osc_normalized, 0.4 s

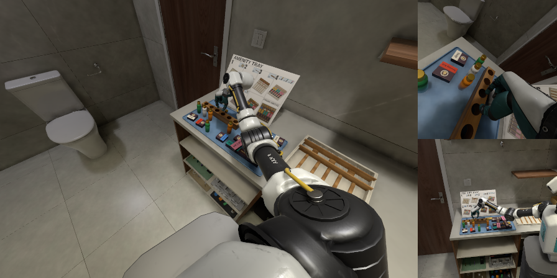R 620 -473 78, 0 0 -100, 97 23 -1, 15, tips 15 26 124, 15 68 126, 6 43 74, -10 40 66, -21 39 59. Base. Head -32 47. Camera 82 -47 579, 55 -36 -76, -52 -85 2

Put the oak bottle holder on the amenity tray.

[0.002, 0.005, -0.049, 0.000, 0.000, 0.000, 0.70, 0.000, 0.000, 0.000, 0.000, 0.000, 0.000, 0.000, 0.000, 0.000, 0.000, 0.000, 0.000, 0.000, 0.000, 0.000, 0.000, 0.000, 0.000, 0.000, 0.000]
